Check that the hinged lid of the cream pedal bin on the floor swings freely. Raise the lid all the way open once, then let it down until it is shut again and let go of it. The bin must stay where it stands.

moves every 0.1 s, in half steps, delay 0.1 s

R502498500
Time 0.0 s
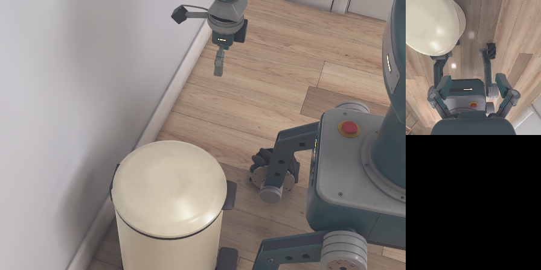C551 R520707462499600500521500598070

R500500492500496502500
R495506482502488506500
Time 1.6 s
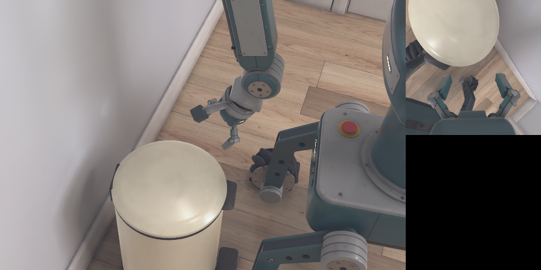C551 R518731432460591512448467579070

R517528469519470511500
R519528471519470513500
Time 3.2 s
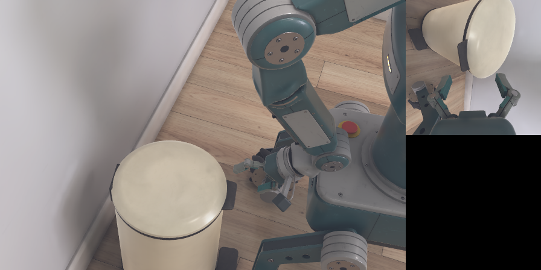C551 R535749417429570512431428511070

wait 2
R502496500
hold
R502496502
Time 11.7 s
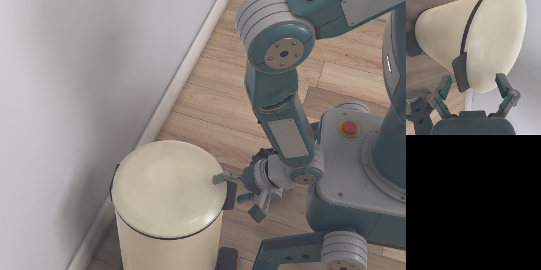C551 R526759417429569513432428512070

R556424491
R548428492
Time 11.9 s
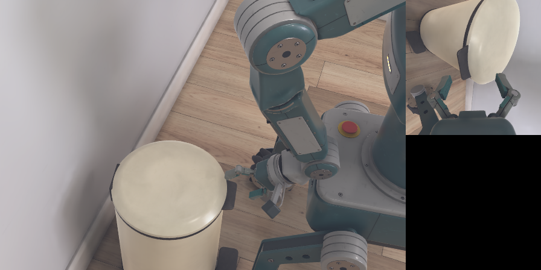C551 R534750416429569513432428512070

R538438494
R524454497
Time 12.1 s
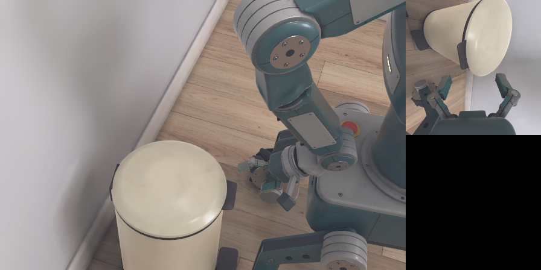C551 R539743415429569513432428512070

R514470497
R508486500
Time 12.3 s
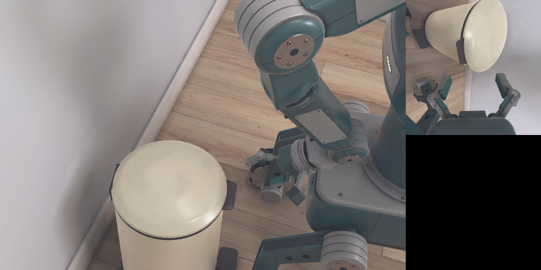C551 R541739414429570513432428512070

hold
hold
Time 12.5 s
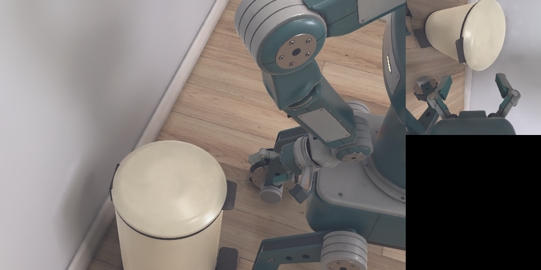C551 R541738414429569513432428512070

hold
hold
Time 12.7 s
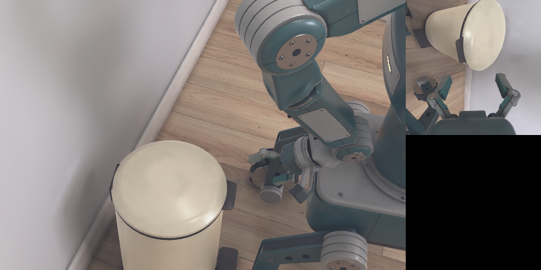C551 R541738414429569513432428512070

hold
hold
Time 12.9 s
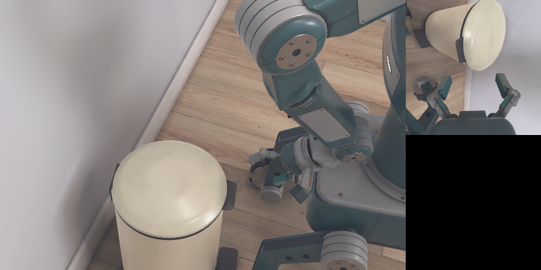C551 R541738414429569513432428512070

hold
hold
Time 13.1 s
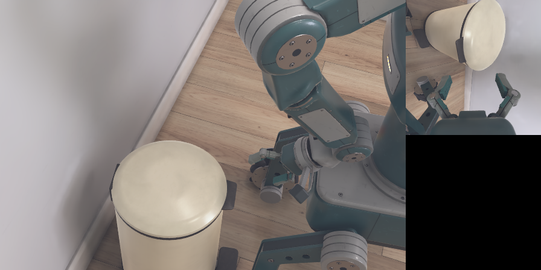C551 R541738414429569513432428512070

hold
hold
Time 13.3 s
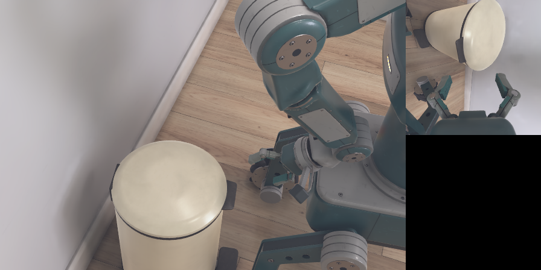C551 R541738414429569513432428512070

done
